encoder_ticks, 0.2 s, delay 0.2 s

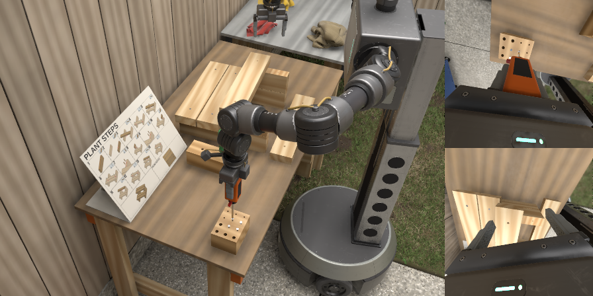R joints 121 42 -120 128 -70 13 69, 431 -288 312, 0 0 -100, -97 -22 0, 106. L joints 116 65 -131 102 -72 7 -70, 452 512 233, -1 1 -100, -25 -97 0, 42. Torso joints 800. Base. Camera 319 1454 1338, 13 -70 -70, -98 -17 0
3426,2530,685,3501,1250,2196,2831,106,3369,2785,562,3206,1229,2129,1247,42,800,0,0,2048

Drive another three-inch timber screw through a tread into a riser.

3425,2530,685,3502,1250,2194,2832,106,3425,2782,554,3214,1193,2157,1250,26,801,0,0,2048
